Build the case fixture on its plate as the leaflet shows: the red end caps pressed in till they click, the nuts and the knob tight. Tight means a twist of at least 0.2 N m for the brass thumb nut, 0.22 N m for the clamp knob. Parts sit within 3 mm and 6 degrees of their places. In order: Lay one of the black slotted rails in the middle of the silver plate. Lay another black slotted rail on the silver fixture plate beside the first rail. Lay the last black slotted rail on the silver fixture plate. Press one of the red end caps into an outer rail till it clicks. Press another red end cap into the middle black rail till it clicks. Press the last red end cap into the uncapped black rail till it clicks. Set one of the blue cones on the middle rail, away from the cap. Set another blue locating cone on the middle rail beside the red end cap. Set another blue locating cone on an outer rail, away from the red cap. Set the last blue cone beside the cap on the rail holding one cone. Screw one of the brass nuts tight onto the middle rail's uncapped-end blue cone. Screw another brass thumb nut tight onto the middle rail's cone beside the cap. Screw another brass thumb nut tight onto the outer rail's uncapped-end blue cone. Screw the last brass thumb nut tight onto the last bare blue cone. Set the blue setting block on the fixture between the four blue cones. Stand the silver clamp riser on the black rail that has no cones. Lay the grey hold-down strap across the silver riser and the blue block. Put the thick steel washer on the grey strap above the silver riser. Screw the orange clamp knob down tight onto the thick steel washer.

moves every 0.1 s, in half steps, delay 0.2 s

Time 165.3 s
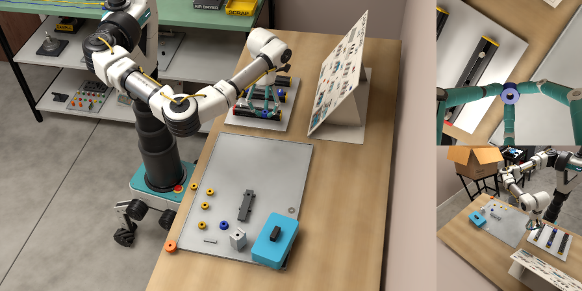C546 R514821589500600500475500403021t500484699i515509699m485509699e452757523

R512498534
hold
hold
hold
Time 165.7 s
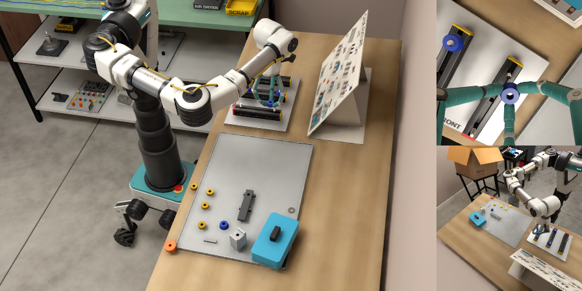C546 R518821599500600500475500403021t500484699i515509699m485509699e460757532

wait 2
R501498504
R504502505
R508504506
R508508506
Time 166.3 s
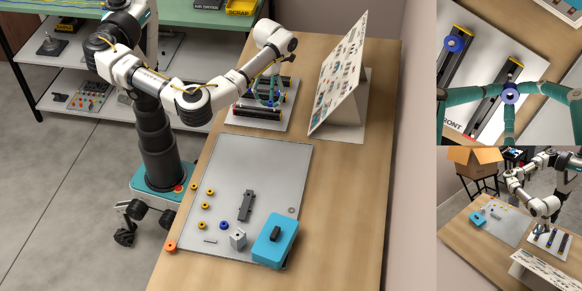C546 R518821599500600500475500403021t500484699i515509699m485509699e461757532

R508506506498500501500
R508508506
R509506507
R509506507
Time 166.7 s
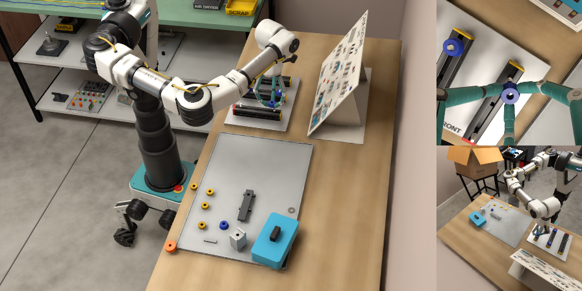C546 R520822600500600500475500403021t500484699i515509699m485509699e461758534

R508506506
R503508503
R501512502
R499512503
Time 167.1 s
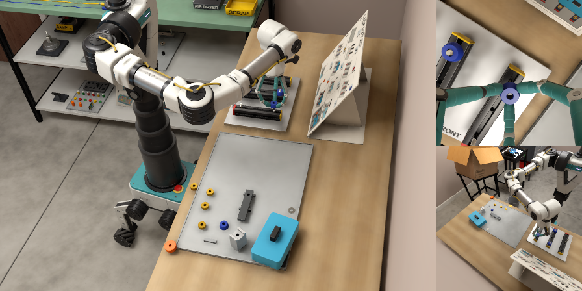C546 R522824600500600499475499403021t500484699i515509699m485509699e463758535

R499512503
R499512503
R499512503t500515495i481486492m520488492
R499512503
